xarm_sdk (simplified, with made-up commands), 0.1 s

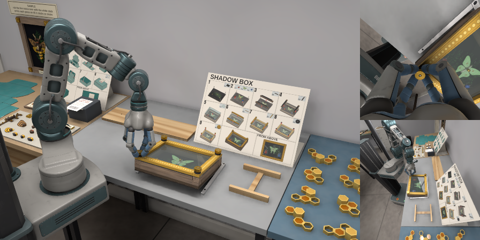R 336 -41 107, -19 -9 -98, 27 -96 4, 18, tips 0 -17 156, 18 0 157, 0 19 156, -19 0 157. Base. Camera -344 -940 846, 62 62 -48, 69 -72 -4
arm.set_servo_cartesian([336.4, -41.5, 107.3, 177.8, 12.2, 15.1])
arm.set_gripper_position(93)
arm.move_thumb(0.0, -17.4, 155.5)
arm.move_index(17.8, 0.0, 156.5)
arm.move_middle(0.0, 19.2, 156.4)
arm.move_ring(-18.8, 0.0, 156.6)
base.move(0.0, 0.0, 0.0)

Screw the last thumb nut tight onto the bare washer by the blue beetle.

arm.set_servo_cartesian([353.6, -36.2, 135.8, 177.5, 21.4, 15.1])
arm.set_gripper_position(14)
arm.move_thumb(0.0, 4.0, 142.2)
arm.move_index(-18.0, 0.0, 130.7)
arm.move_middle(0.0, -15.8, 131.5)
arm.move_ring(17.9, 0.0, 130.7)
base.move(-0.1, 0.0, 0.0)
